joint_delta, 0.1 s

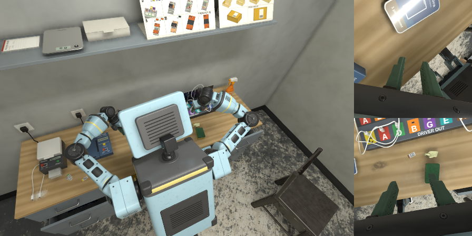R joints 154 71 -96 120 103 -98 50, 431 -343 1104, 27 1 -96, 0 -100 -1, 55. L joints 125 37 -94 83 123 -92 -1, 512 160 972, -36 -31 -88, -65 -59 47, 28. Torso joints 388. Base. Camera -231 167 2036, 54 -30 -78, -41 -91 6

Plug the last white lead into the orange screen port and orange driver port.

L500500500499500500500500 B500536500
